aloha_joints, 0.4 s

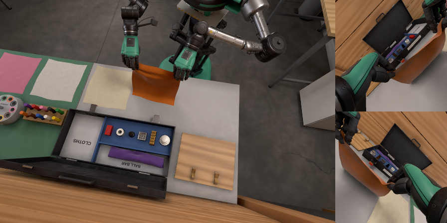R joints 56 12 -34 95 36 -76 5, 602 16 996, 20 15 -97, 76 59 25, 0, tips 13 43 124, 18 52 126, 3 51 125, -12 47 121, -28 49 109. L joints 69 60 -58 129 34 -85 68, 524 199 996, 26 5 -96, -95 -14 -26, 0, tips 15 -42 124, 22 -51 126, 5 -50 126, -13 -47 122, -28 -49 109. Torso joints 234. Base. Camera 899 424 1687, -28 -20 -94, -62 79 1
[1.199, 1.051, -1.009, 2.244, 0.585, -1.483, 1.184, 0.00, 0.015, -0.042, 0.124, 0.022, -0.051, 0.126, 0.005, -0.050, 0.126, -0.013, -0.047, 0.122, -0.028, -0.049, 0.109, 0.983, 0.210, -0.587, 1.664, 0.628, -1.324, 0.092, 0.00, 0.013, 0.043, 0.124, 0.018, 0.052, 0.126, 0.003, 0.051, 0.125, -0.012, 0.047, 0.121, -0.028, 0.049, 0.109, 0.234, 0.000, 0.000, 0.000]

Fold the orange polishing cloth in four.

[1.285, 1.052, -0.940, 2.063, 0.854, -1.325, 0.854, 0.00, 0.018, -0.071, 0.111, 0.019, -0.032, 0.117, 0.005, -0.040, 0.121, -0.013, -0.048, 0.122, -0.028, -0.050, 0.109, 1.129, 0.225, -0.682, 1.668, 0.568, -1.458, 0.353, 0.00, 0.018, 0.070, 0.110, 0.020, 0.035, 0.118, 0.004, 0.043, 0.122, -0.012, 0.047, 0.121, -0.028, 0.050, 0.109, 0.234, 0.000, 0.000, 0.000]
